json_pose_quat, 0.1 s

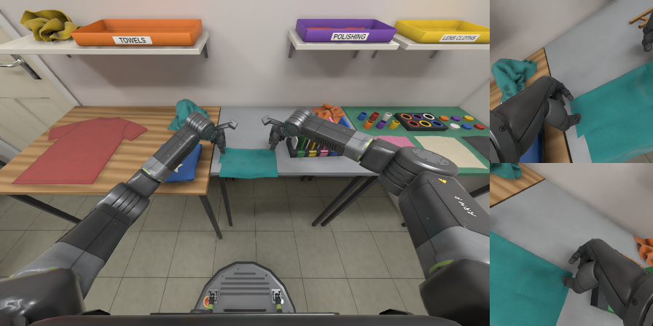R 634 -120 40, -7 21 -98, 100 0 -7, 18, tips 15 25 124, 15 70 126, 7 44 70, -10 41 62, -22 40 57. L 615 93 40, -7 -17 -98, -100 0 7, 19, tips 15 -23 124, 15 -71 125, 6 -44 72, -10 -41 63, -22 -40 56. Base. Head 0 47. Camera 107 -1 564, 63 0 -78, 0 -100 0
{"right": {"position": [0.634, -0.120, 0.040], "rotation": [0.098, -0.704, -0.702, -0.051], "gripper": 0.018, "thumb": [0.015, 0.025, 0.124], "index": [0.015, 0.070, 0.126], "middle": [0.007, 0.044, 0.070], "ring": [-0.010, 0.041, 0.062], "little": [-0.022, 0.040, 0.057]}, "left": {"position": [0.615, 0.093, 0.040], "rotation": [0.085, 0.707, -0.701, 0.037], "gripper": 0.019, "thumb": [0.015, -0.023, 0.124], "index": [0.015, -0.071, 0.125], "middle": [0.006, -0.044, 0.072], "ring": [-0.010, -0.041, 0.063], "little": [-0.022, -0.040, 0.056]}, "base": [0.000, 0.000, 0.000], "head": [-0.001, 0.822]}

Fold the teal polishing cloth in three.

{"right": {"position": [0.634, -0.120, 0.047], "thumb": [0.015, 0.024, 0.124], "index": [0.015, 0.070, 0.125], "middle": [0.007, 0.044, 0.071], "ring": [-0.010, 0.041, 0.064], "little": [-0.022, 0.040, 0.058]}, "left": {"position": [0.615, 0.093, 0.047], "index": [0.015, -0.070, 0.125], "middle": [0.006, -0.044, 0.073], "ring": [-0.010, -0.041, 0.065], "little": [-0.021, -0.040, 0.058]}}
